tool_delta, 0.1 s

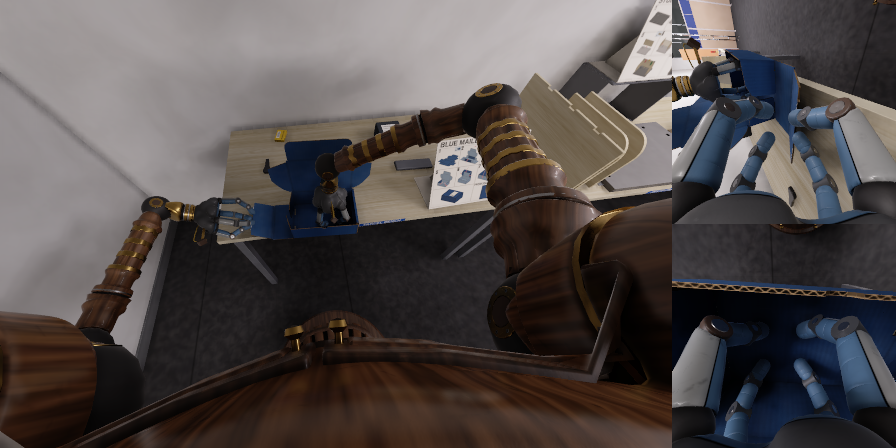R -18 791 493, 2 100 0, -80 1 60, 58, tips 0 -41 179, 39 -3 178, -2 37 178, -42 -1 179. L -335 747 442, 87 48 13, -23 62 -75, 35, tips 0 22 173, 33 0 179, 0 -32 179, -32 0 178. Base. Camera 812, 0 87 50, 100 0 0

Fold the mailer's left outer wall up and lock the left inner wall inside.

R503500515499501500501t500500501i512502505m501501500r500500502 L500499520499502501513t500514508i500500500m500500500r500500501 B500500500
